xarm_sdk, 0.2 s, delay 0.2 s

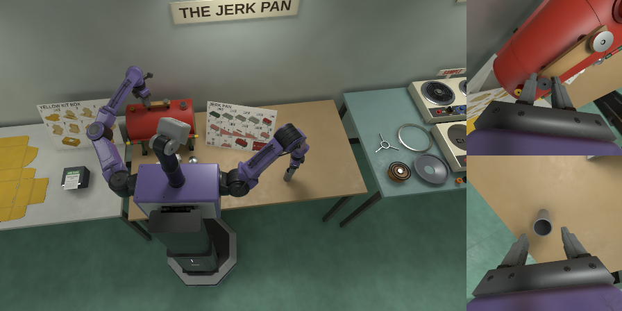R 301 -562 159, 0 0 -100, 98 -21 0, 66. L 618 256 350, 0 0 -100, -69 -72 0, 32. Base. Camera -417 -222 1591, 48 0 -88, -1 -100 0
right.set_servo_cartesian([301.1, -562.4, 158.9, -179.9, -0.2, 78.0])
right.set_gripper_position(596)
left.set_servo_cartesian([618.0, 256.4, 349.7, -179.9, 0.0, -43.7])
left.set_gripper_position(286)
base.move(0.0, 0.0, 0.0)

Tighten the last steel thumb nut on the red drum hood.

right.set_servo_cartesian([300.9, -562.1, 159.3, -179.9, -0.2, 78.0])
left.set_servo_cartesian([617.2, 256.6, 349.2, -180.0, 0.1, -35.9])
left.set_gripper_position(342)
